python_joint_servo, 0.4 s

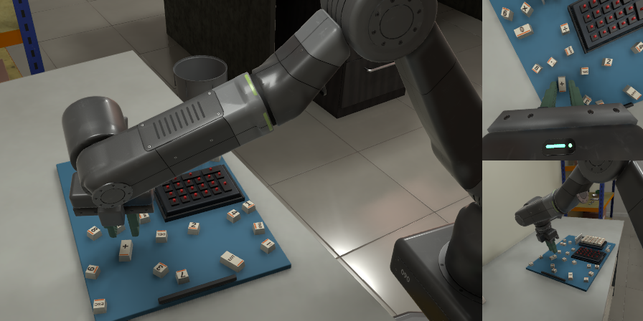R joints 6 47 63 -15 73 106, 642 -184 62, -8 -25 -97, -95 30 0, 23. Torso joints 329. Base. Camera 697 492 685, -28 -75 -60, -94 35 -1
arm.servo_j([0.108, 0.827, 1.106, -0.270, 1.270, 1.853])
arm.gripper.move(0.023)
torso.move(0.329)
base.move(0.000, 0.000, 0.000)

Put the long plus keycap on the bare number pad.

arm.servo_j([0.113, 0.861, 1.124, -0.274, 1.223, 1.871])
